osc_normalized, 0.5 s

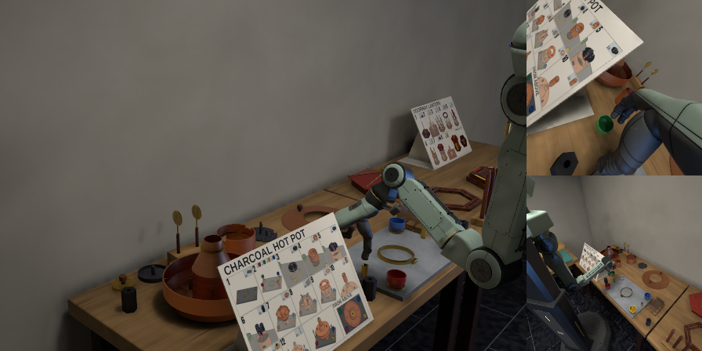R 429 -254 112, -1 0 -100, 100 -1 -1, 78, tips 19 8 149, 31 104 150, 8 104 150, -14 48 80. Base. Camera 535 1250 872, 9 -94 -34, -99 -10 2

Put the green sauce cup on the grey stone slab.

[0.321, 0.004, -0.164, 0.002, 0.002, 0.055, -0.36, 0.000, 0.000, 0.000, 0.000, 0.000, 0.000, 0.000, 0.000, 0.000, 0.000, 0.000, 0.000, 0.000, 0.000, 0.000]
